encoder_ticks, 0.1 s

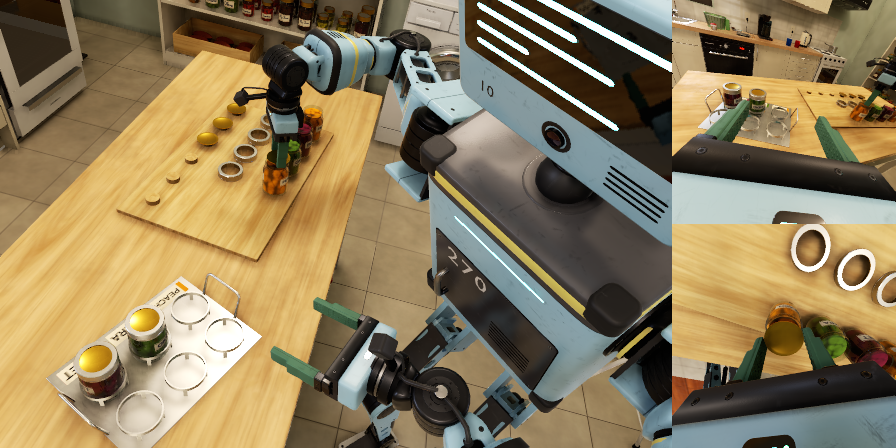R joints 116 126 -90 130 91 -93 -158, 190 -543 118, -1 1 -100, -30 -95 -1, 52. L joints 96 34 -91 132 3 -35 72, 406 -83 199, 42 -89 -17, -91 -42 0, 92. Torso joints 436. Base. Camera 648 208 786, -48 -53 -70, -83 54 16
3371,3481,1019,3533,3079,988,249,52,3145,2431,1012,3551,2078,1649,2872,92,436,0,0,2048

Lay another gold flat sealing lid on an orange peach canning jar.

3368,3480,1007,3531,3070,1001,248,49,3145,2431,1012,3551,2078,1649,2872,92,436,0,0,2048
